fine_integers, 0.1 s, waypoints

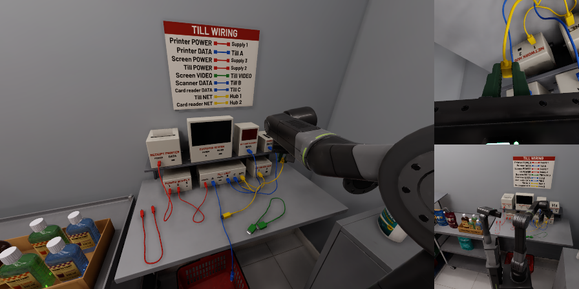R 387 402 1119, 36 34 -87, -69 73 0, 15. Base. Head 60 24. Camera -123 81 1426, 46 79 -41, 86 -51 0
38685,40226,111895,-9794,24612,2625,1472,0,0,0,10408,4190

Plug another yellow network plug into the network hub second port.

43199,42863,103684,-15149,22162,4089,0,-5,2,-6,10385,4203
